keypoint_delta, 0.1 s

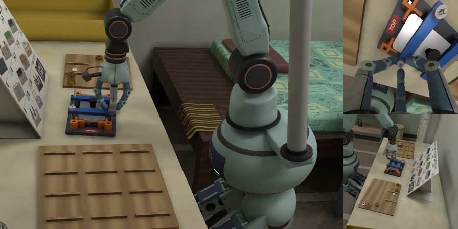R -92 775 1455, -1 100 0, -12 0 99, 25, tips 0 -21 146, 18 10 147, -17 10 147. Base. Camera 837, 5 47 88, 99 -11 0

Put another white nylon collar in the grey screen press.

R500498500501500496499500504t500500500i500500500m500500500
